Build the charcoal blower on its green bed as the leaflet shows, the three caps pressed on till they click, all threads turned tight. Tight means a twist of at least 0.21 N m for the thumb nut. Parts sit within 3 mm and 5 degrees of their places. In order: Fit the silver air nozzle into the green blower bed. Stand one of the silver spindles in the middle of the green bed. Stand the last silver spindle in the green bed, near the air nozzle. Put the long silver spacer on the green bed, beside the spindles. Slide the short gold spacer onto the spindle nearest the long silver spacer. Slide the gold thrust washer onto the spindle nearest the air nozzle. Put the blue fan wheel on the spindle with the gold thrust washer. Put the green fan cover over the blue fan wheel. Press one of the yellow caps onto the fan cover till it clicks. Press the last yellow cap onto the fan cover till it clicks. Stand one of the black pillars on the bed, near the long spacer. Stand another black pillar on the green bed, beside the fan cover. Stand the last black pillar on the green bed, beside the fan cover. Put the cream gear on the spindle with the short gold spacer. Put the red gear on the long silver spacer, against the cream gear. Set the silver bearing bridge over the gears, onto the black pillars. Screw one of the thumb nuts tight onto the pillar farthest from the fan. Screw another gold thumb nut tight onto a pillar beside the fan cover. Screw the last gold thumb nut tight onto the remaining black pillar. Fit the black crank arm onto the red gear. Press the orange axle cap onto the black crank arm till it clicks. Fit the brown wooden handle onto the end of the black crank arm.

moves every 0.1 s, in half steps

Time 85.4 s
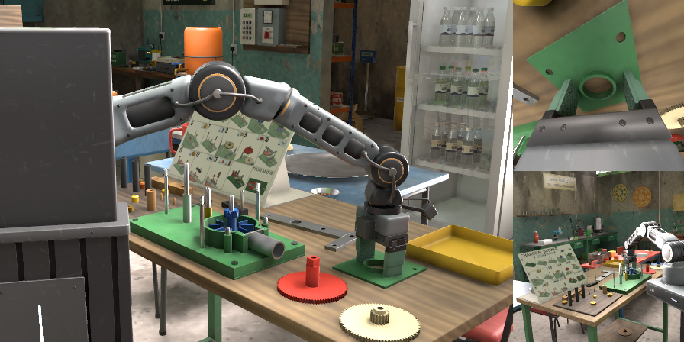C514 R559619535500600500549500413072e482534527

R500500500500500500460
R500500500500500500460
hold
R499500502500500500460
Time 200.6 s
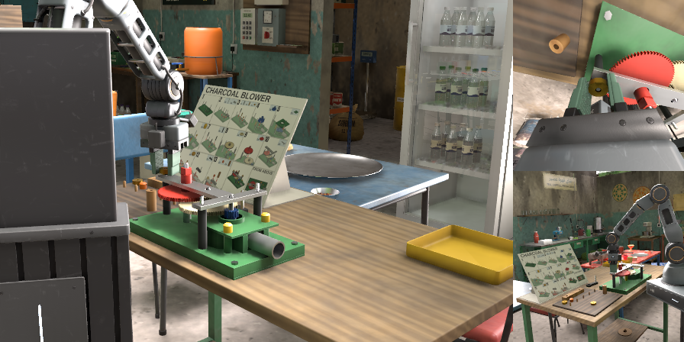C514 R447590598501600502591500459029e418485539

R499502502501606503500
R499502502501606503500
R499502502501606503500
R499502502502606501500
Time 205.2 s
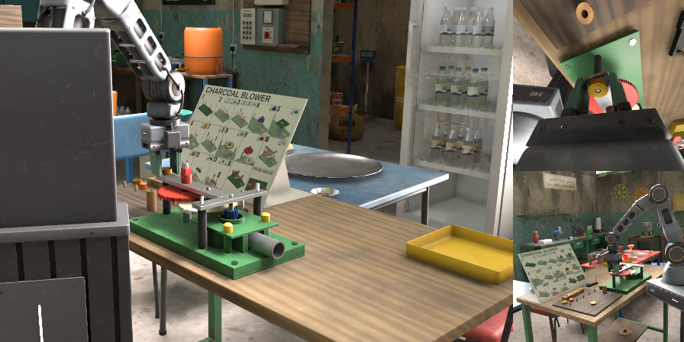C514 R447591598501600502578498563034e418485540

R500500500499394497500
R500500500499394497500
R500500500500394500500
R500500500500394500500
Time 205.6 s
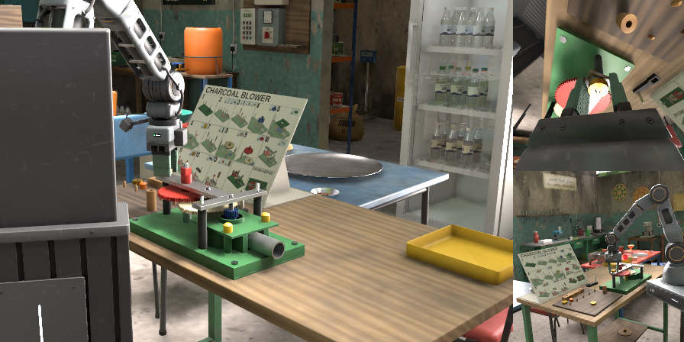C514 R447591598501600502507498600034e418485540

R502500501499396497500
R499500502499396497500
R499500502500402500500
R500500500500440500500
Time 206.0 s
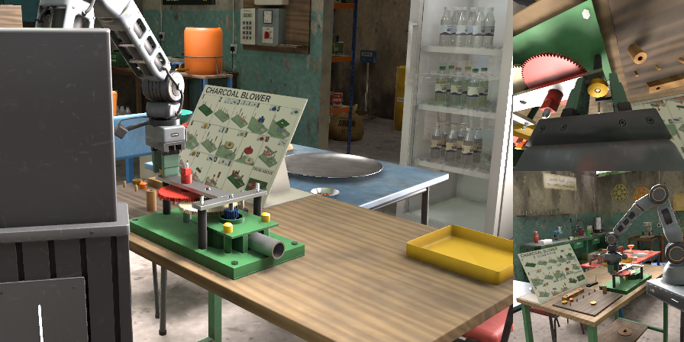C514 R447591598501600502435499576034e418485540

R500500500500480500500
hold
R500500500500500500493
hold
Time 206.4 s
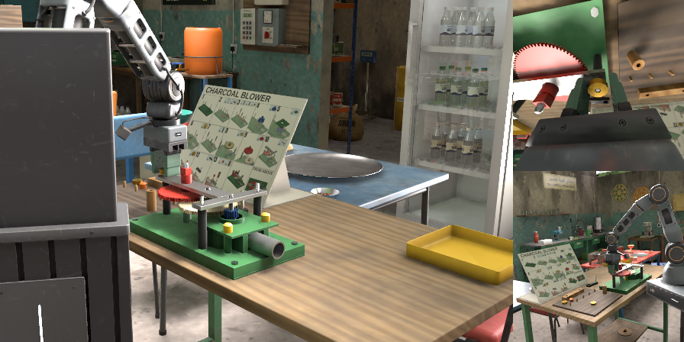C514 R447591598501600502428499569034e418485540

hold
R500500500500500500493
hold
R500500500500500500493
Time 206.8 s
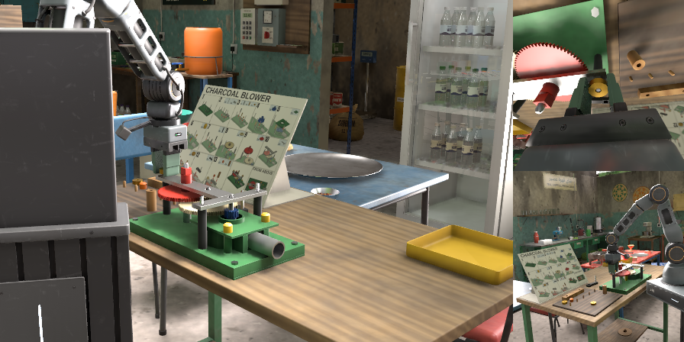C514 R447591598501600502428499569027e418485540

R500500500500508500493
R500500500500546500500
R500500500500586500500
R500500500502602501500
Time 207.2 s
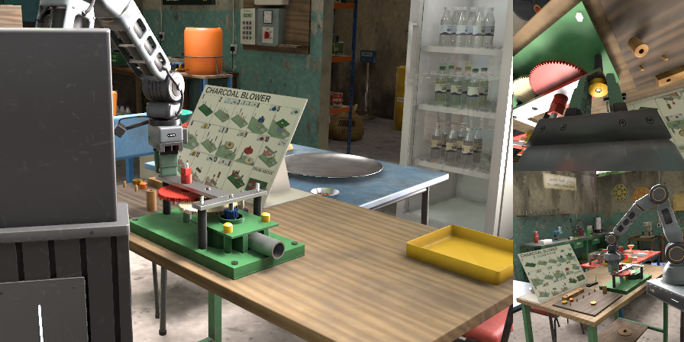C514 R447591598501600502456499590027e418485540

R500500500502606501500
R500500500501606503500
R499500502501606503500
R499500502502606501500
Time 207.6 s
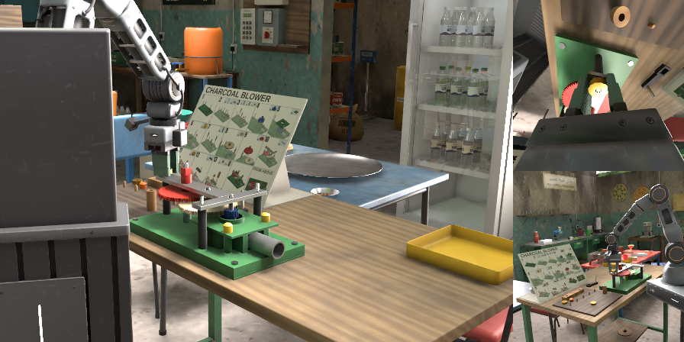C514 R447591598501600501544498590027e418485540

R499500502502606501500
R499500502502606501500
R499500502503606502500
R499500502503604502500
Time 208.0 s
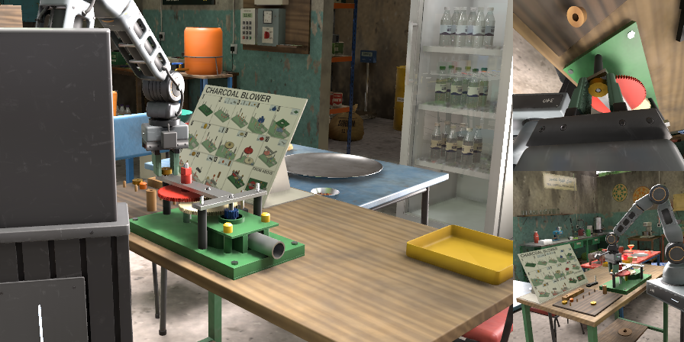C514 R447591598501600502596499529027e418485540

R499500502502604501500
R499500502502606501500
R499500502502606501500
R501500503502606501500
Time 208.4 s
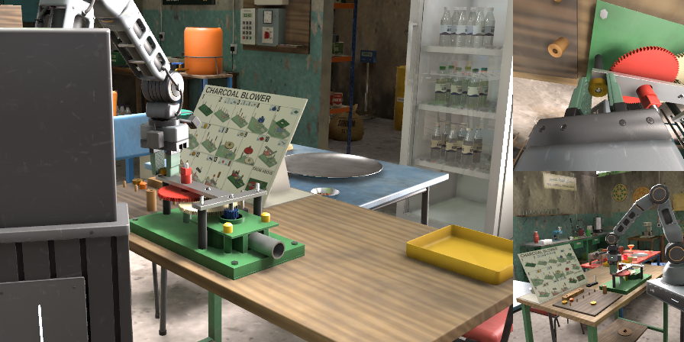C514 R447591598501600501587499451027e418485540

R501500503502606501500
R501500503503606502500
R501500503503606502500
R501500503503606502500
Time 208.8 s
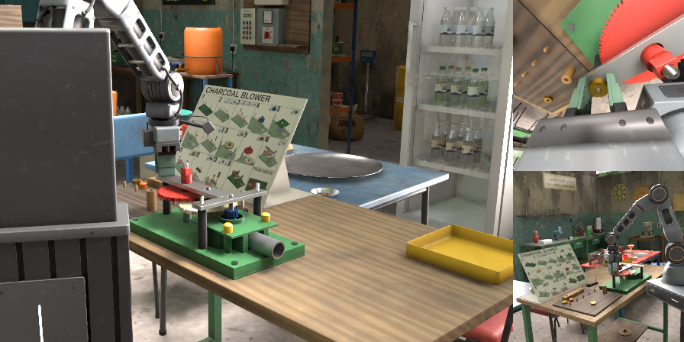C514 R447591598501600501524501403027e418485540

R501500503502606501500
R501500503502606501500
R501500503503606502500
R502500501503606502500
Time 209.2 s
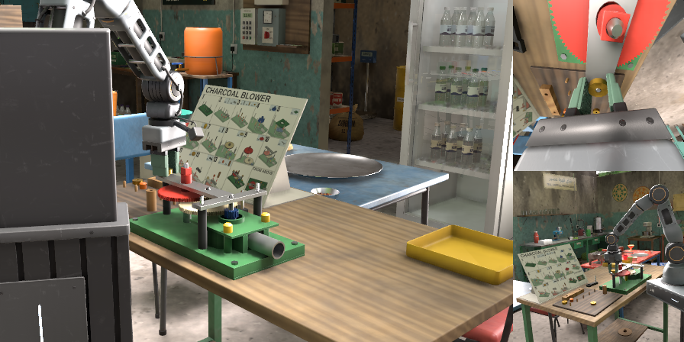C514 R447591598501600501445502416027e418485540

R502500501502606501500
R502500501502606501500
R502500501502606501500
R502500501502606501500
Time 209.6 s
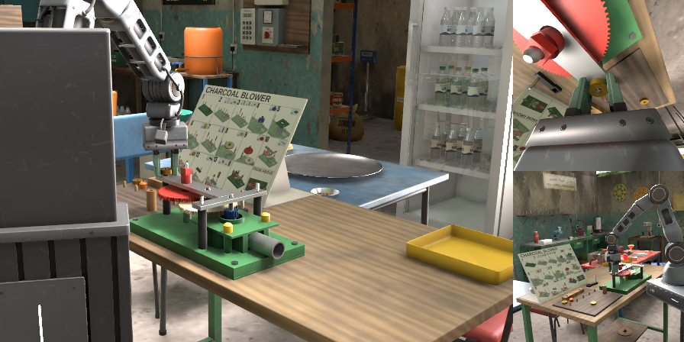C514 R447591598501600501402501483027e418485540

R500500500502598501500
R500500500502560501500
hold
hold
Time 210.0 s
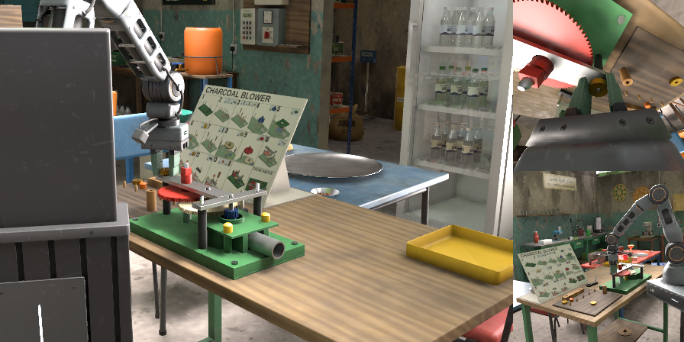C514 R447591598501600502402501519027e418485540

hold
R500500500500500500510
R500500500500500500507
hold
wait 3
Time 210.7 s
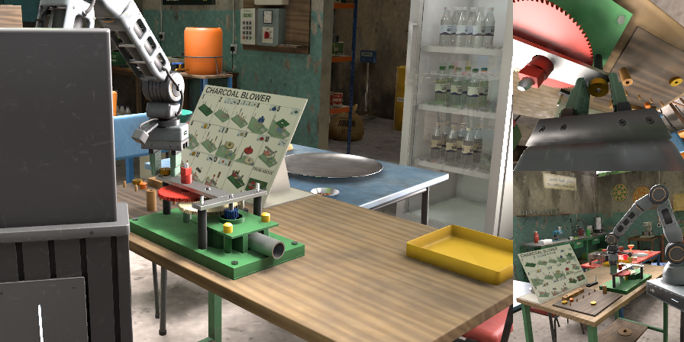C514 R447591598501600502402501519034e418485540

R500500500500478500500
R500500500500436500500
R500500500500406500500
R500500500500398500500
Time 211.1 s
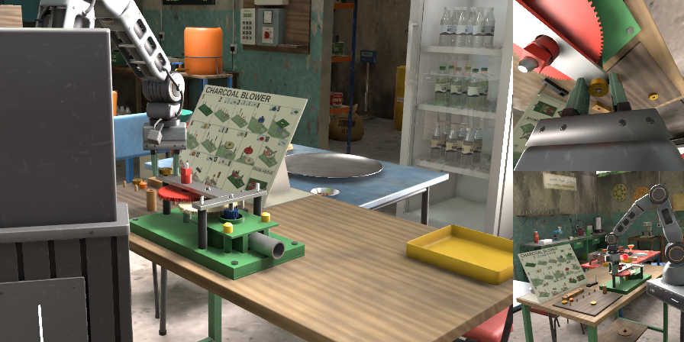C514 R447591598501600502403501477034e418485540

R500500500501398498500
R500500500499398497500
R498498499498398499500
R500500500498400499500
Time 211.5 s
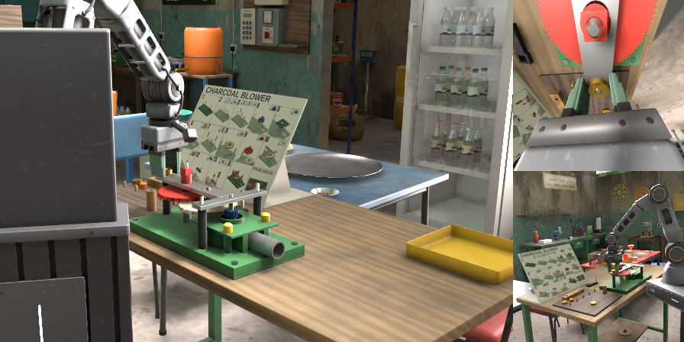C514 R447591598501600502448502415034e418485540

R500500500500400500500
R500500500500398500500
R500500500501398498500
R500500500499398497500
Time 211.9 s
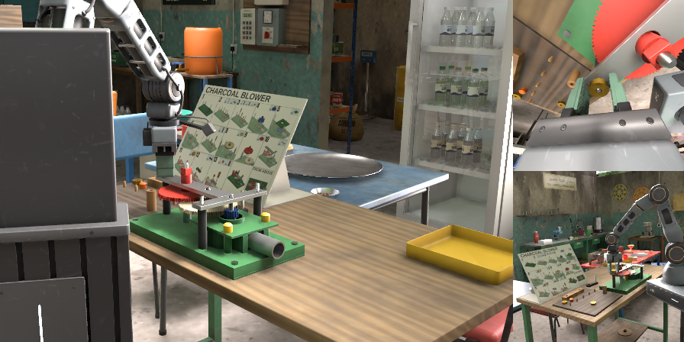C514 R447591598501600502523502403034e418485540

R500500500498398499500
R500500500498398499500
R500500500500398500500
R500500500500398500500
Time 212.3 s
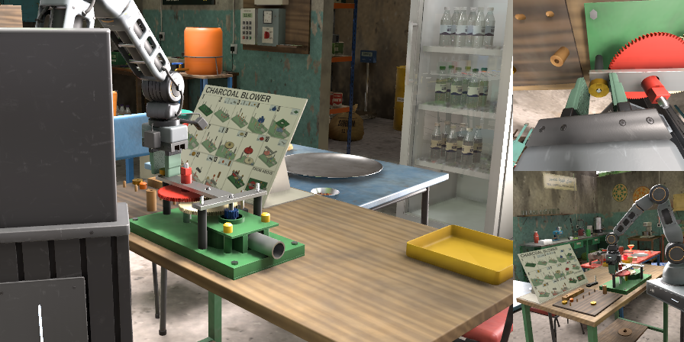C514 R447591598501600502585500448034e418485540

R501500498499400497500
R501500498499400497500
R500500500500398500500
R502500501500398500500
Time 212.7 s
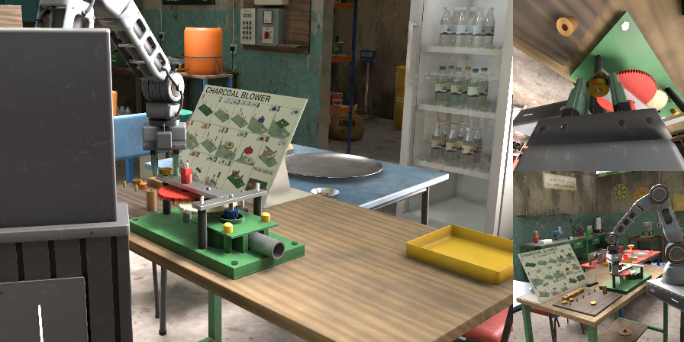C514 R447591598501600502597499523034e418485540

R502500501499398497500
R500500500499398497500
R500500500498398499500
R500500500500398500500
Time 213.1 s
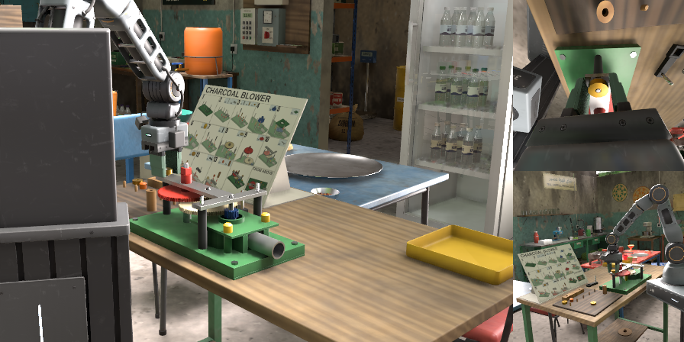C514 R447591598501600502552498585034e418485540

R500500500500398500500
R500498500499400497500
R499500502499400497500
R499500502500398500500
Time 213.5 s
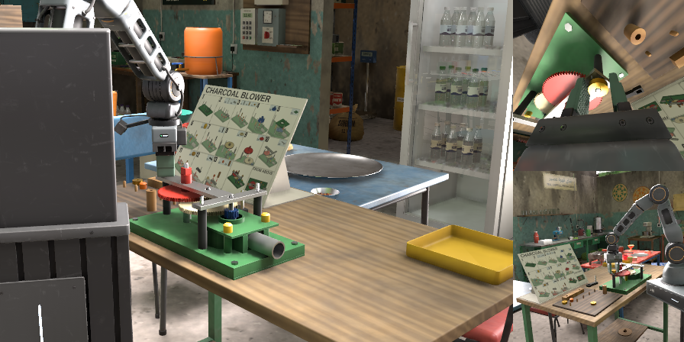C514 R447591598501600502477499597034e418485540

R502500501500422500500
R500500500500464500500
R500500500
R500500500500500500500
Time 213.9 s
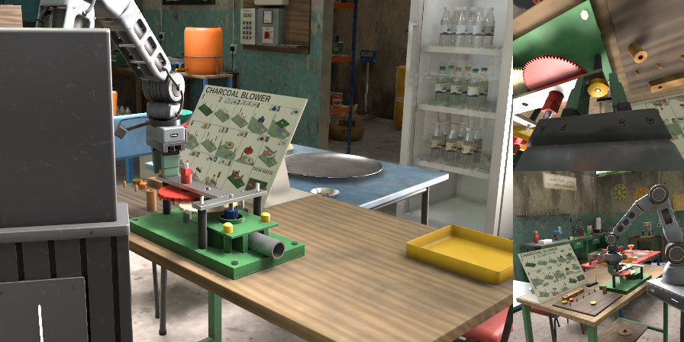C514 R447591598501600502444499583034e418485540

R500500500500500500493
hold
hold
hold
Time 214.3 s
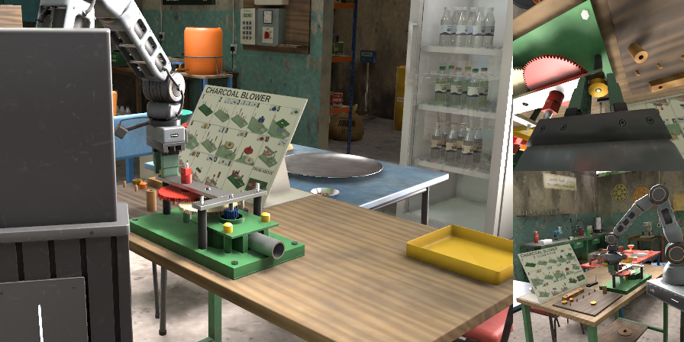C514 R447591598501600502444499583028e418485540

R500500500500500500493
hold
R500500500500500500493
hold
R500500500500524500500
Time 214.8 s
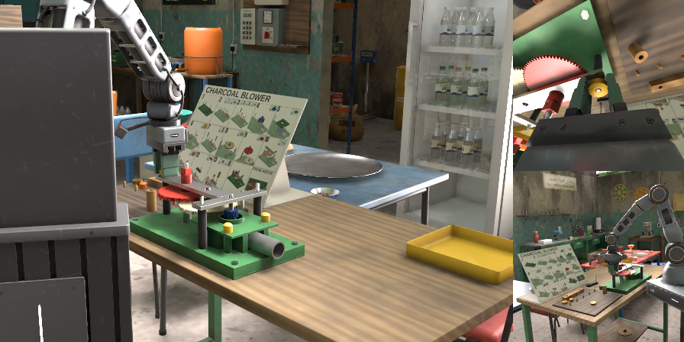C514 R447591598501600502446499584027e418485540

R500500500500566500500
R500500500502592501500
R500500500502600501500
R500500500502602501500
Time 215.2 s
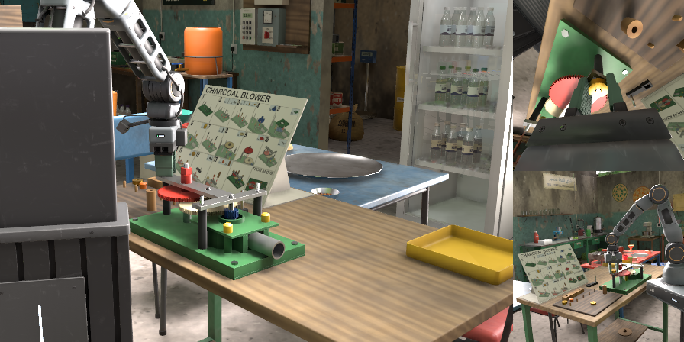C514 R447591598501600502513498599027e418485540

R500500500502602501500
R500500500502602501500
R499500502502602501500
R499500502502602501500
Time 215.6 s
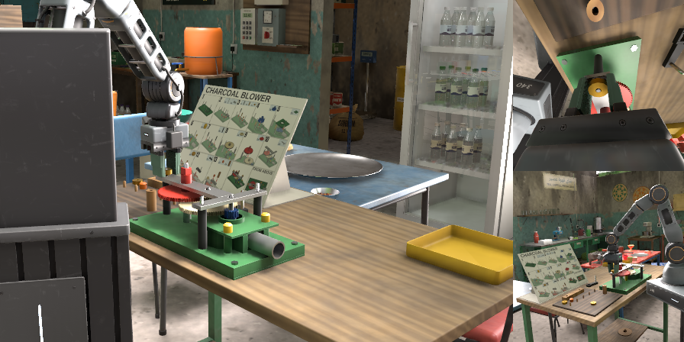C514 R447591598501600501579498561027e418485540

R499500502503602502500
R499500502503602502500
R499500502502602501500
R499500502502602501500
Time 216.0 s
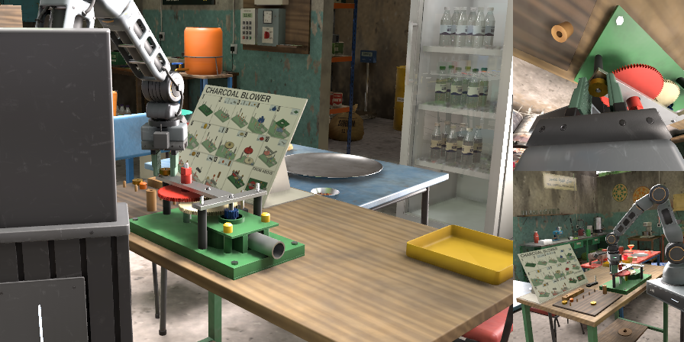C514 R447591598501600501599499487027e418485540

R499500502502602501500
R499500502502600501500
R499500502503600502500
R499500502503602502500
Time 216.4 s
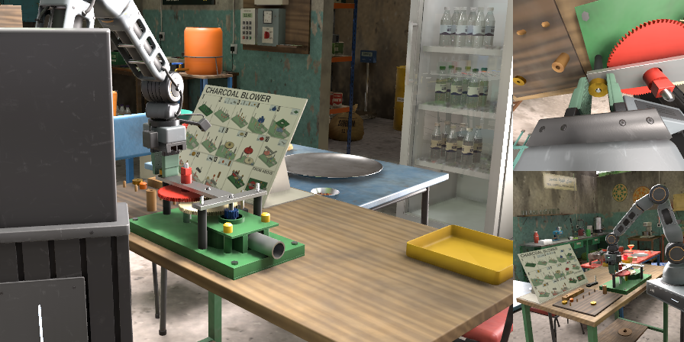C514 R447591598502600501569500427027e418485540

R499500502503602502500
R499500502502602504500
R501500503502602504500
R501500503502602501500
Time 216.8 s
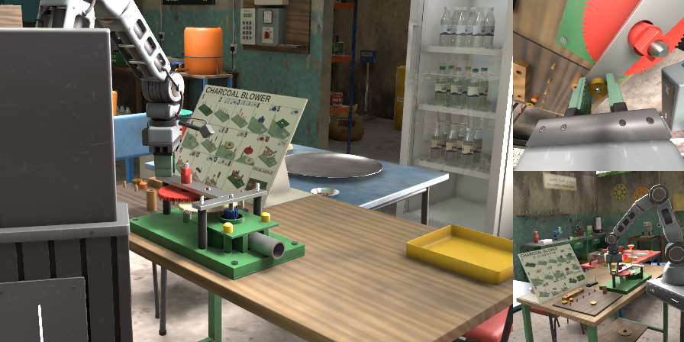C514 R447591598501600501487502401027e418485540

R501500503502602501500
R501500503502602501500
R502500501502602501500
R502500501502602501500
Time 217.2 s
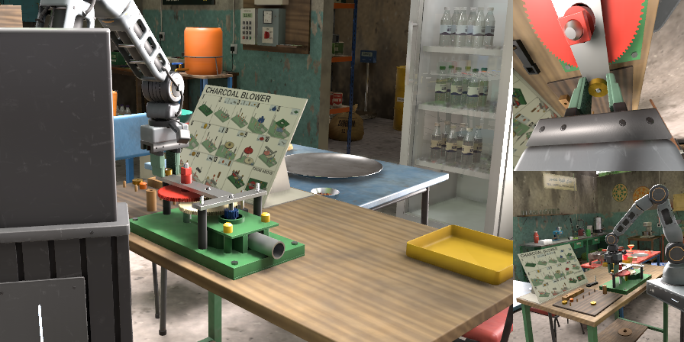C514 R447591598501600501421502439027e418485540

R502500501502602501500
R502500501502602501500
R502500501502602501500
R500500500502578501500
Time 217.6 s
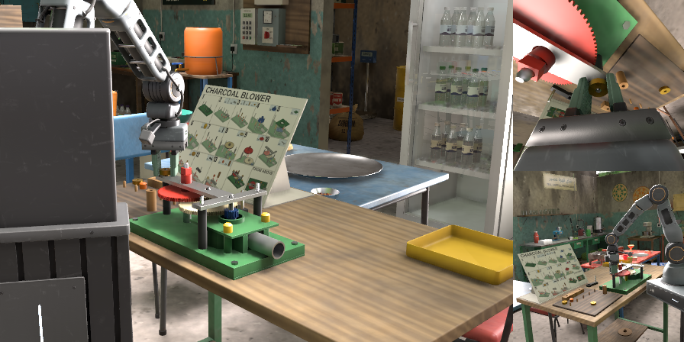C514 R447591598501600501401501510027e418485540

R500500500502536501500
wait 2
R500500500502500501510
R500500500502500501507
hold
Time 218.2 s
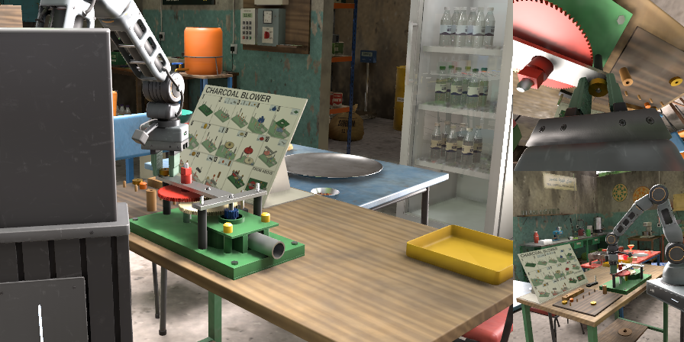C514 R447591598501600502402501519027e418485540

R500500500500500500500
hold
hold
R500500500500492500500
